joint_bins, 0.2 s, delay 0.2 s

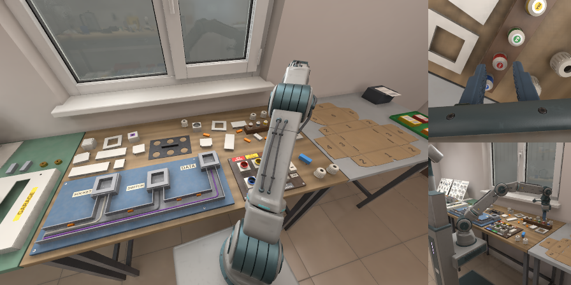R joints 37 44 -9 57 6 80 14, 541 -423 80, -1 0 -100, 85 52 -1, 33. Torso joints 355. Base. Camera 2 124 550, 68 -22 -70, -31 -95 0

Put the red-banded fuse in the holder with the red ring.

128 129 128 132 128 123 128 69 128 128 128 128
